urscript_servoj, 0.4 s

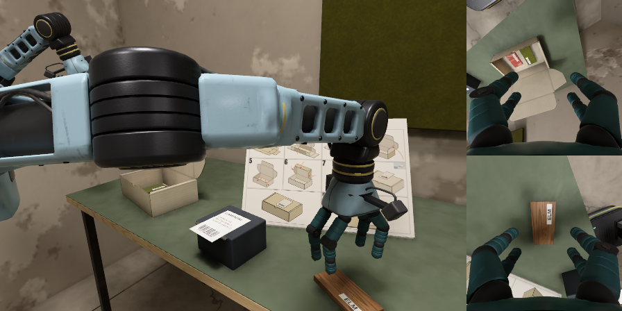R joints 109 66 -121 64 -77 81 19, 500 -532 90, 0 0 -100, -92 40 0, 78, tips 19 -47 131, 19 47 131, -19 47 131, -19 -47 131. L joints 140 67 -96 123 110 -100 -57, 388 241 344, 37 0 -93, 39 91 16, 77, tips 19 47 131, 19 -47 131, -19 -47 131, -19 47 131. Torso joints 614. Base. Camera 91 -697 374, 66 70 -26, 72 -69 -4
servoj([1.8993, 1.1587, -2.1075, 1.1223, -1.3505, 1.4122, 0.3241]) # right
rq_move(78) # right
set_thumb([0.019, -0.047, 0.131]) # right
set_index([0.019, 0.047, 0.131]) # right
set_middle([-0.019, 0.047, 0.131]) # right
set_ring([-0.019, -0.047, 0.131]) # right
servoj([2.4440, 1.1741, -1.6808, 2.1553, 1.9166, -1.7508, -0.9992]) # left
rq_move(79) # left
set_thumb([0.019, 0.047, 0.131]) # left
set_index([0.019, -0.047, 0.131]) # left
set_middle([-0.019, -0.047, 0.131]) # left
set_ring([-0.019, 0.047, 0.131]) # left
set_torso([0.614])
set_base([0.000, 0.000, 0.0000])

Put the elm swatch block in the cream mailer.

servoj([1.8560, 1.1503, -2.1105, 1.1078, -1.3395, 1.3703, 0.3160]) # right
rq_move(77) # right
set_middle([-0.019, 0.048, 0.131]) # right
set_ring([-0.019, -0.048, 0.131]) # right
servoj([2.4437, 1.1733, -1.6810, 2.1545, 1.9164, -1.7505, -0.9994]) # left
rq_move(78) # left
set_index([0.019, -0.048, 0.131]) # left
set_base([0.000, 0.000, 0.0001])
